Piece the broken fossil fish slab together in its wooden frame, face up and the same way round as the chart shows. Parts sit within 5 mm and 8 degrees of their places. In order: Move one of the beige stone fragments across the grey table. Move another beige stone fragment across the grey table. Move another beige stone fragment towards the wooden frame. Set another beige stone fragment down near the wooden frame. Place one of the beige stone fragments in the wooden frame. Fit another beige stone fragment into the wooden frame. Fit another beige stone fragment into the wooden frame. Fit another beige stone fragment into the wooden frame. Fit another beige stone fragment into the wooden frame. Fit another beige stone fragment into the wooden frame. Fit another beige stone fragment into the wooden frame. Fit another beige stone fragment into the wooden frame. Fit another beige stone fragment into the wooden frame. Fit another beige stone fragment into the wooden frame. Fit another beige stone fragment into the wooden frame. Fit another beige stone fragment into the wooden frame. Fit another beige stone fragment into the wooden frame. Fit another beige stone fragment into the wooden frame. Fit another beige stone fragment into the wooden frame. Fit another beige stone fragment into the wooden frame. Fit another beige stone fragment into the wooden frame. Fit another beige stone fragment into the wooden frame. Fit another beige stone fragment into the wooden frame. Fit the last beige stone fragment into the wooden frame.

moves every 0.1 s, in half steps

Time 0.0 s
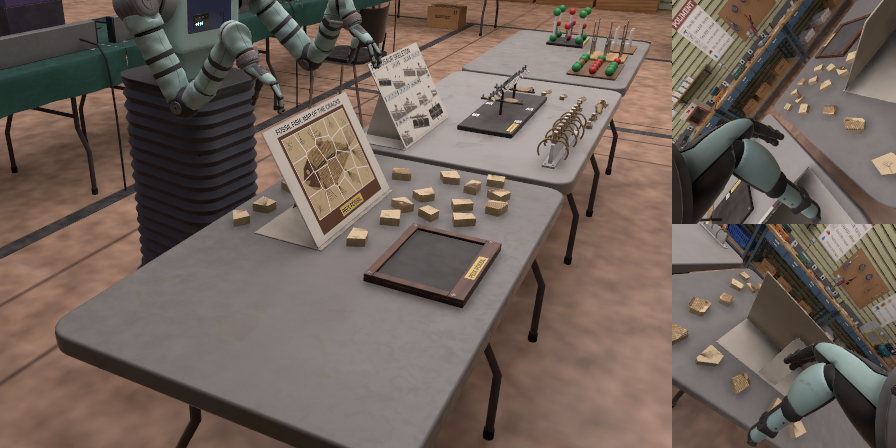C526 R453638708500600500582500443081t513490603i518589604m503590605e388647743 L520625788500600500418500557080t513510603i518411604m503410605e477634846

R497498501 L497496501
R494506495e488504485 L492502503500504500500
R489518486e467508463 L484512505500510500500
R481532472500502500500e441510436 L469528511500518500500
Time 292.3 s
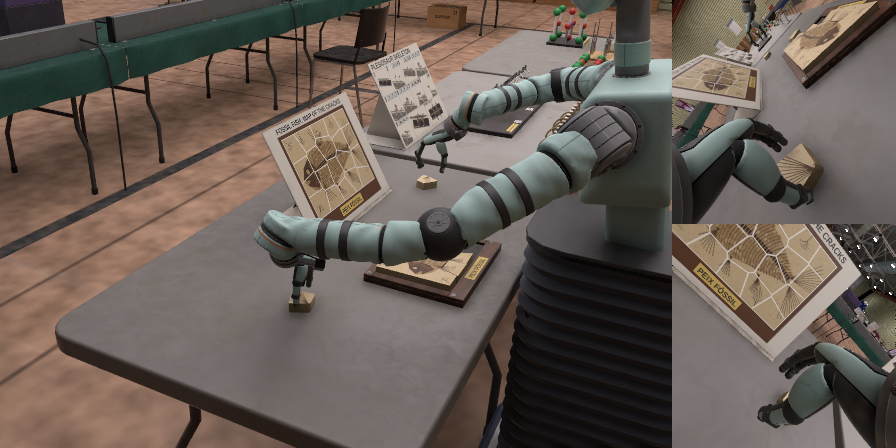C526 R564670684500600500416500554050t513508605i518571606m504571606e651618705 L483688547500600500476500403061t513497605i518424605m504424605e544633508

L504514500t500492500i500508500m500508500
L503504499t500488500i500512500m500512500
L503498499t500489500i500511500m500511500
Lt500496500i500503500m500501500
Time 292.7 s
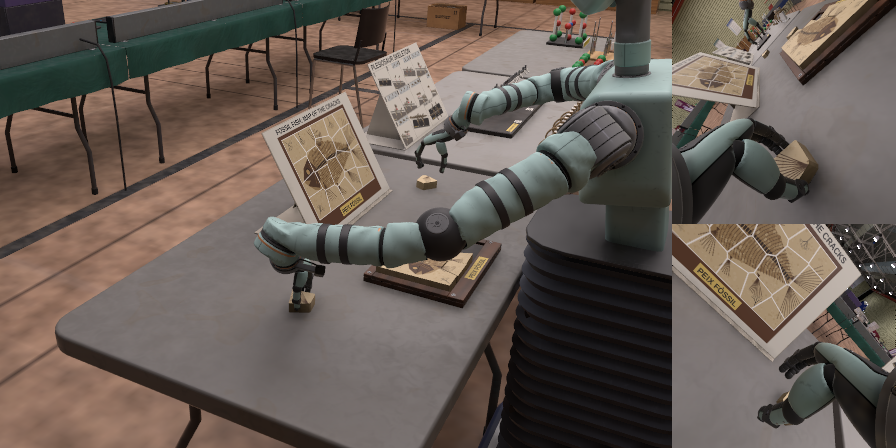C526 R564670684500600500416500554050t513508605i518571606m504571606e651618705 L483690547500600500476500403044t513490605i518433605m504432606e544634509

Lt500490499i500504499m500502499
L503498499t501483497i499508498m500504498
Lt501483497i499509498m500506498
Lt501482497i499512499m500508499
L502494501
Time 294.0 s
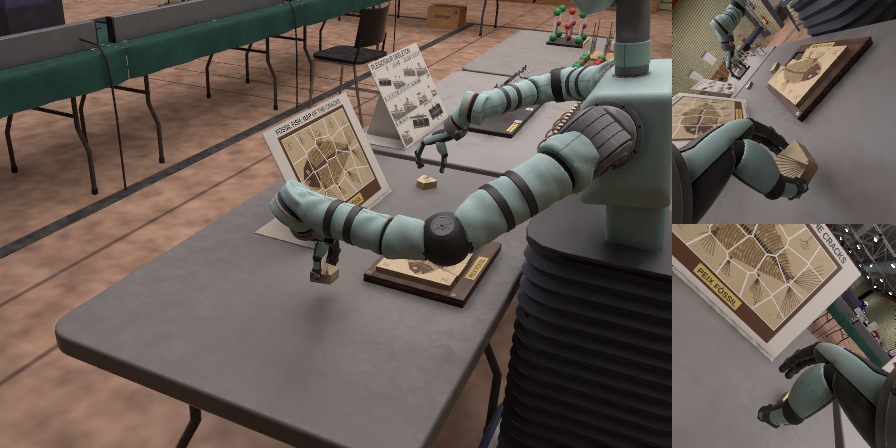C526 R564670684500600500416500554050t513508605i518571606m504571606e651618705 L497678557499600499447499415041t513487605i518435605m503433606e546634504

L582488558499548497500
L582494558499548497500
L584496559501548498500
L584496559501548498500
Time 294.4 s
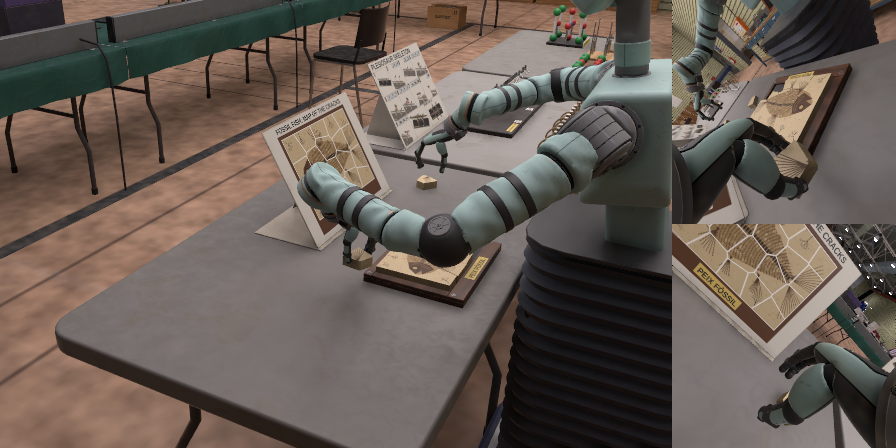C526 R564670684500600500416500554050t513508605i518571606m504571606e651618705 L513677569499600499424499436041t513487605i518435605m503433606e546636508

L584498559501548498500
L584498559501548498500
L583496561501548498500
L583496561501548498500
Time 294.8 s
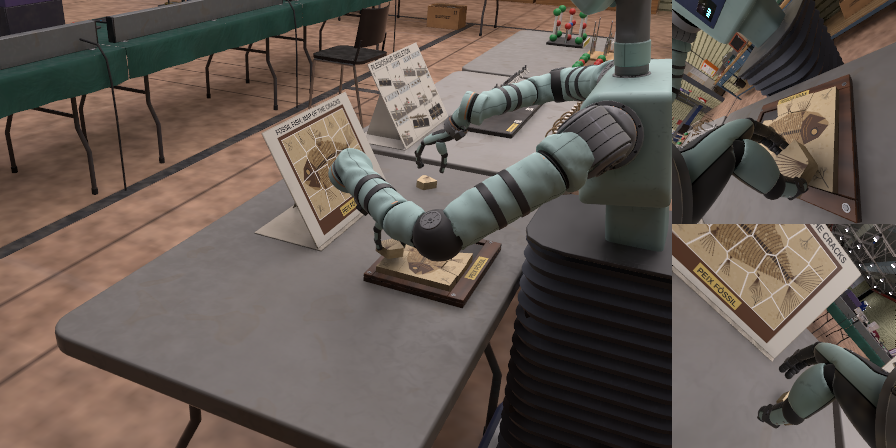C526 R564670684500600500416500554050t513508605i518571606m504571606e651618705 L533677584499600499404499472041t513487605i518435605m503433606e545637517

L582496558501548498500
L582496558499548497500e500508574
L582496558500548500500
L582496558500548500500t500482496
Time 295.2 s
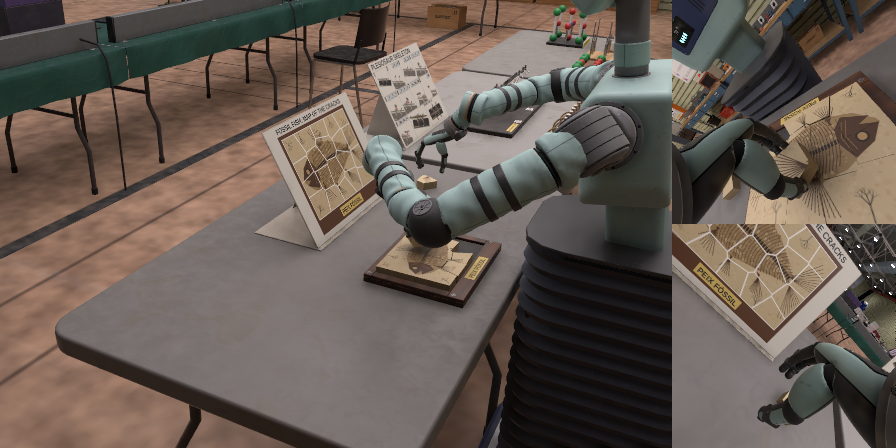C526 R564670684500600500416500554050t513508605i518571606m504571606e651618705 L551677597500600499400500508041t513487605i518435605m503433606e544639532

L581498556501546498500
L580502555501546498500
L573506551501546498500
L562508541500544500500
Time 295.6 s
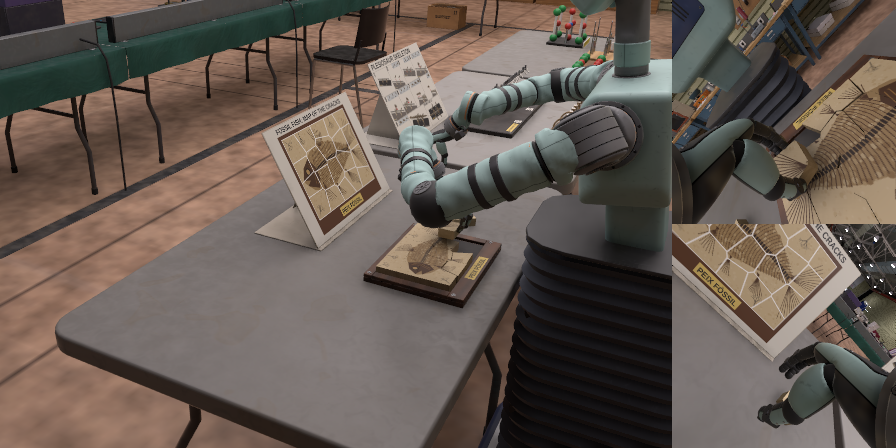C526 R565670684500600500416500554050t513508605i518571606m504571606e651618705 L568678610500600499410501543041t512487604i518435605m503433606e548637551

L541506526502534501500e515486553
L520502513503522499500e504482531
L508500502503512499500
hold
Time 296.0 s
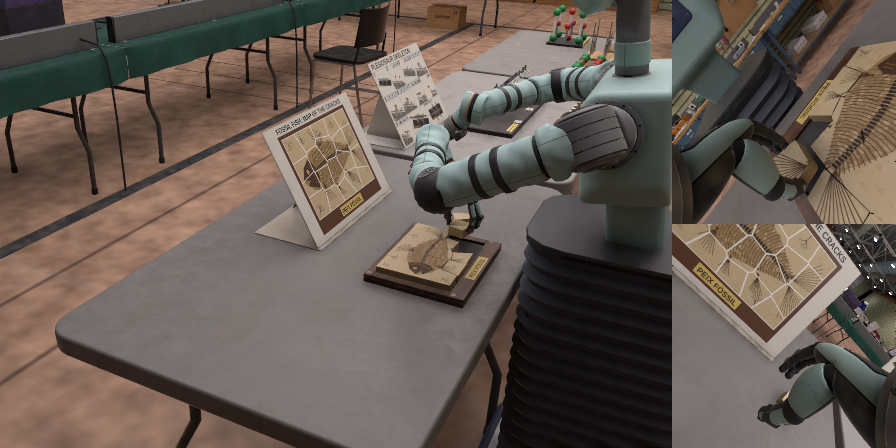C526 R565670684500600500416500554050t513508605i518571606m504571606e651618705 L574680614500600499420500560041t512488604i518435605m503433606e549635559

L501496498
hold
hold
hold
L500496496
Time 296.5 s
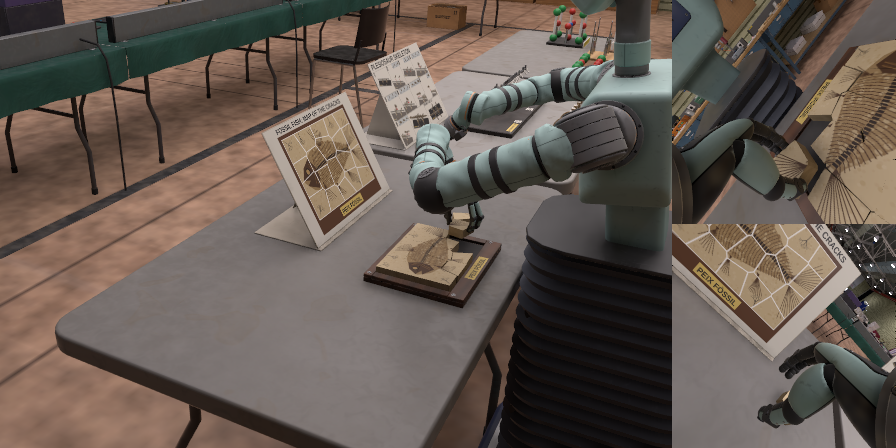C526 R565670684500600500416500554050t513508605i518571606m504571606e651618705 L574680614500600500420500560041t512488604i518435605m503433606e549635559

L498496495
hold
hold
hold
L500500496499498497500
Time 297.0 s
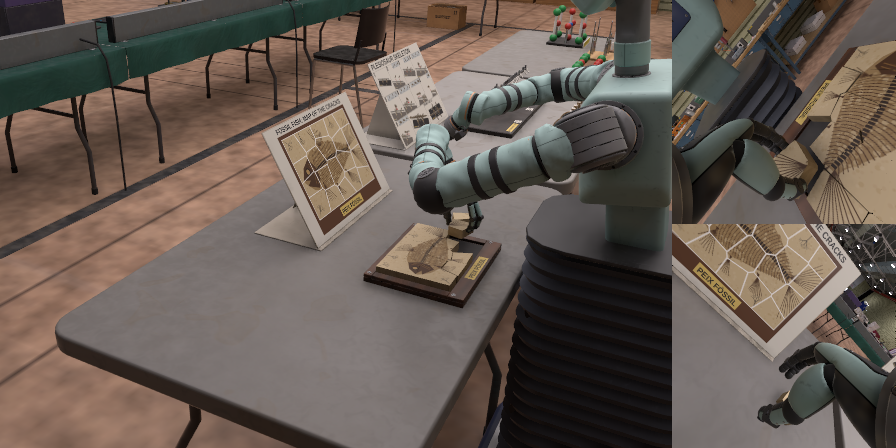C526 R565670684500600500416500554050t513508605i518571606m504571606e651618705 L573680614500600500420500560041t512488604i518435605m503433606e549635559

L500504496499496497500
L502510496
L502514496
L500508496
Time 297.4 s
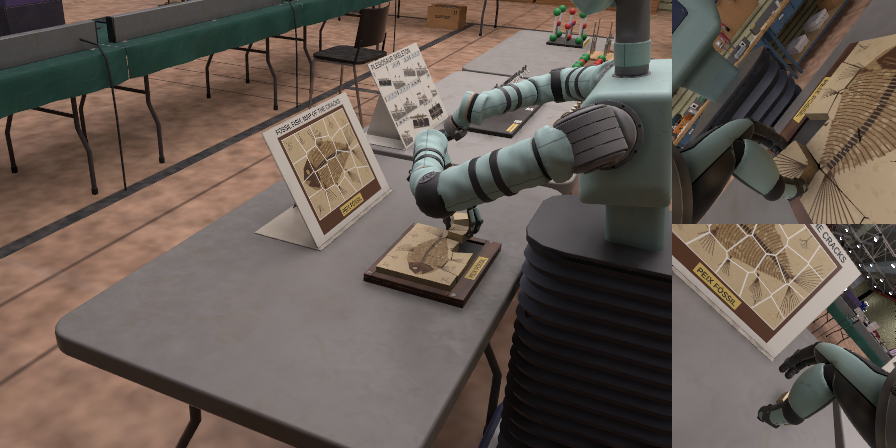C526 R565670684500600500416500554050t513508605i518571606m504571606e651618705 L573683613501600499419502558041t512488604i518435605m503433606e550637558

L497502496
L496500495
L497500496502500501500
L503502495509500509500
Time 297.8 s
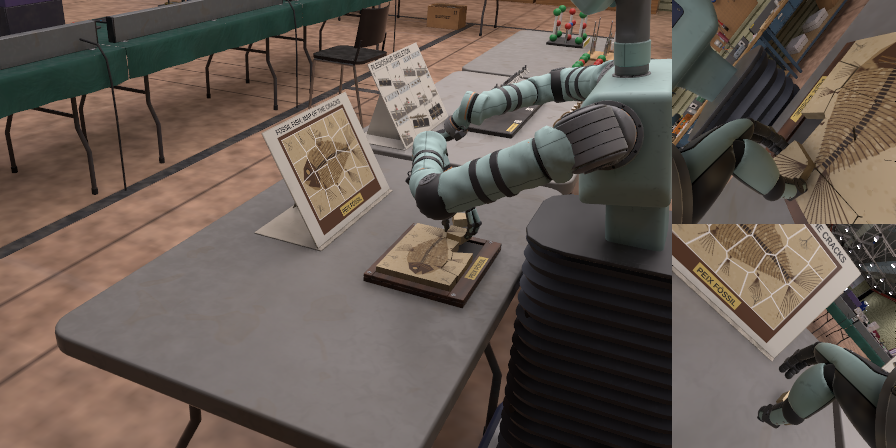C526 R565670684500600500416500554050t513508605i518571606m504571606e651618705 L573684613500600501419500558041t512487604i518435605m503433606e550637557

L506506492515500519500
L507506490516500522500
L509504491514500521500
L507502495511500517500
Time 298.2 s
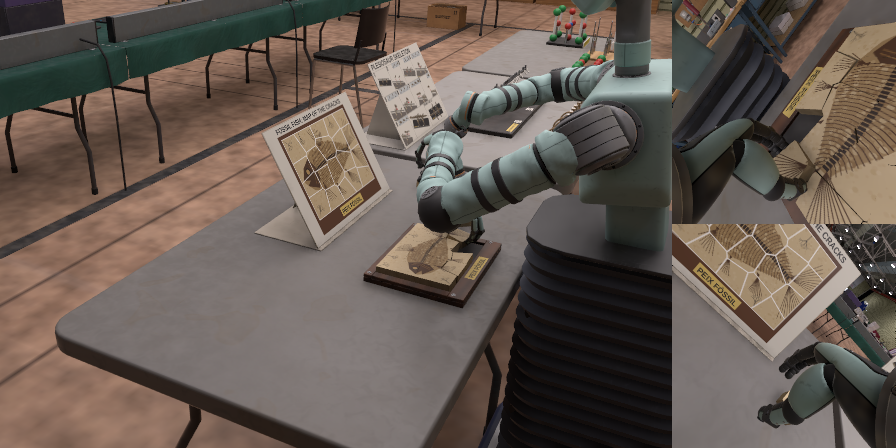C526 R565670684500600500416500554050t513508605i518571606m504571606e651618705 L574686612484598512420481557041t512487604i518435605m503433606e551642552

L504500497508500511500t502486498i500508499m500506499
L502500496t500495500i500503500m500502500
Lt500501500i500499500m500499500
Li500499500
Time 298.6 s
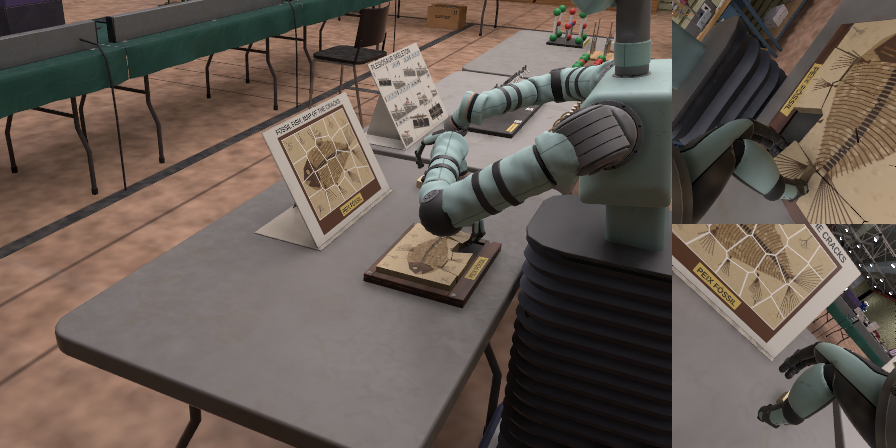C526 R565670684500600500416500554050t513508605i518571606m504571606e651618705 L574686612481597514421477557043t512489604i518434605m503432606e552643551

Lt500501500i500498500m500498500
Lt500502500i500497500m500497500
Lt500505500i500494500m500494500
Lt500506500i500494500m500496500
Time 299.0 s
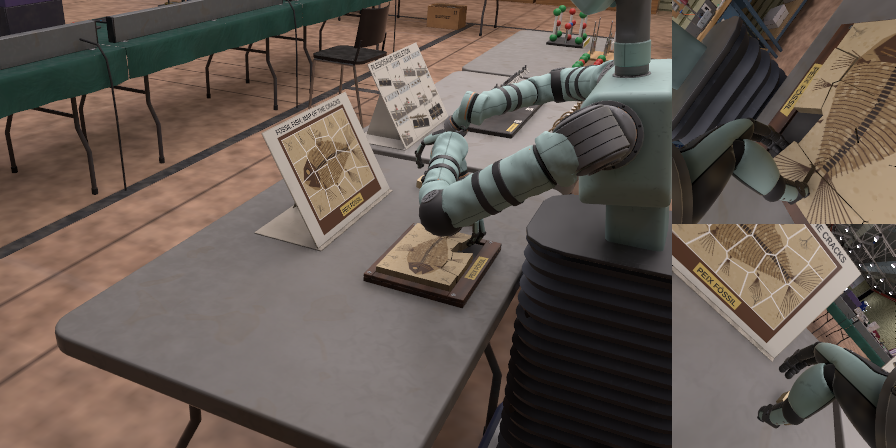C526 R565670684500600500416500554050t513508605i518571606m504571606e651618705 L574686612481597514421477557051t512493604i518430606m503428606e552643551

Lt500504500
Lt500501500
hold
L495496502
L491494504
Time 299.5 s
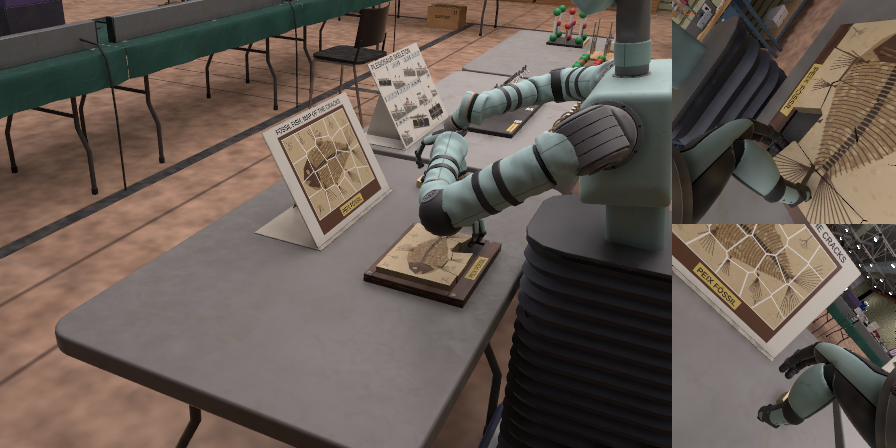C526 R565670684500600500416500554050t513508605i518571606m504571606e651618705 L573686612481597514421477557055t512495604i518427606m503427606e552643551

L491496504
L494496503m500500499
L497496501
hold
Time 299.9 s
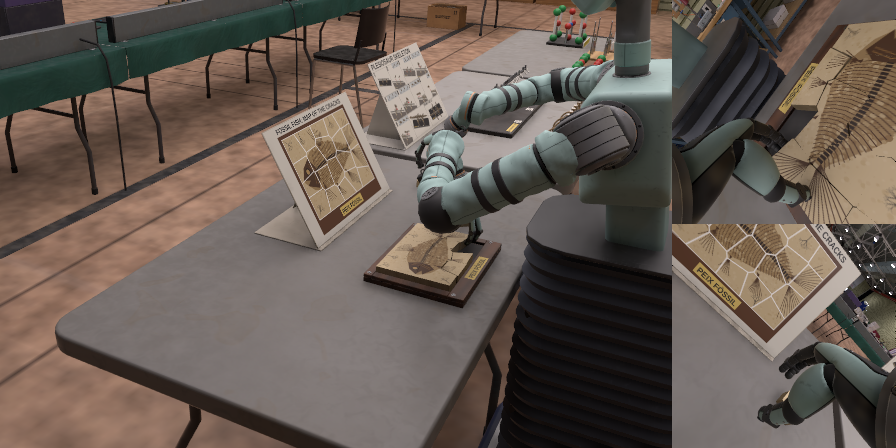C526 R565670684500600500416500554050t513508605i518571606m504571606e651618705 L572686613482597514421477557055t512495604i518427606m503426605e552642552

L502498496
L505498496m500501500
L505496496
hold
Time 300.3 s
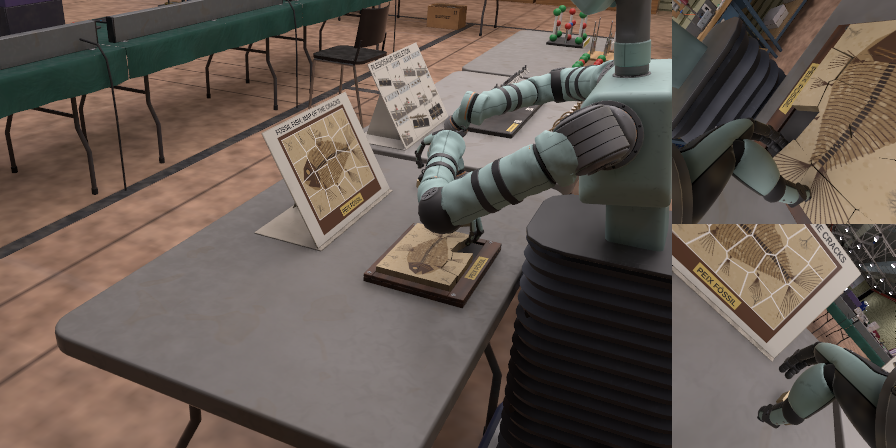C526 R565670684500600500416500554050t513508605i518571606m504571606e651618705 L572685613481597514421477557055t512495604i518427606m503427605e552642552

hold
hold
R501500503500490500500t500494500i500506500m500506500 L502488496
R502504510500478500500 L500476496500498500500
R502510522500462500500 L493464492502486496500e486488488
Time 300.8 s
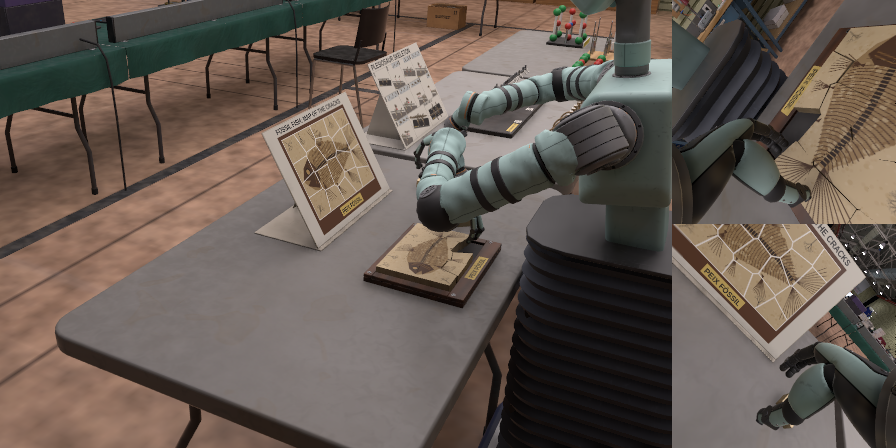C526 R565671685500600500412500547058t513504605i518575606m504575606e653618706 L572683613481597514421477556055t512495604i518427606m503427605e550641552

R504514531500450500500 L485456485502472492500e483488473
R504514536500444500500 L477454475502460488500
R503514538500442500500 L468456466501452485500
R502514539499444502500 L463468463498448483500
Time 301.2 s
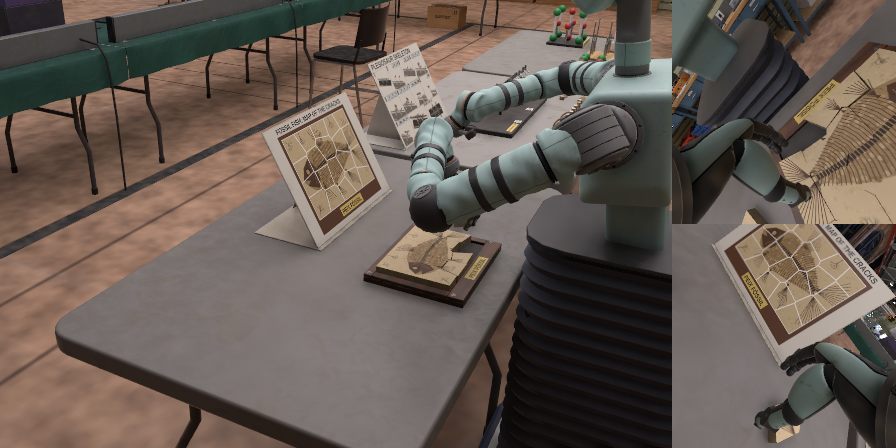C526 R565675693501600500400501508061t513502605i518576606m504576606e658613707 L567674608486598511406483531055t512495604i518427606m503427605e545638542

R501512541499444502500 L463480463496446482500
R502512544500444500500 L463490463495446484500
R503514542502444501500 L463494463496446487500e504512439
R504516536501442503500 L465496464495446488500e509514439
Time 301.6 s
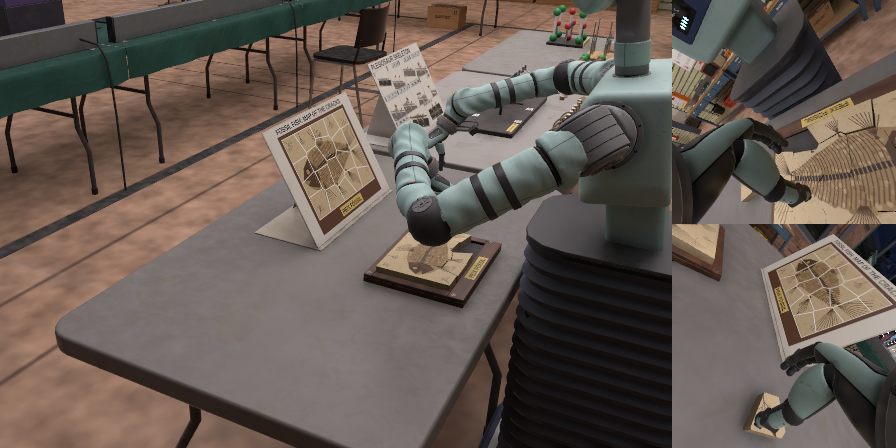C526 R565679703501600500406501466061t513502605i518576606m504576606e656614707 L559671600495600504401495490055t512495604i518427606m503427605e544638528

R503516529499444502500 L465498464496446491500
R501512521500456500500 L464498461497446494500
R501508512500472500500 L464498461497448496500
R503502504502486501500 L466498462499446497500
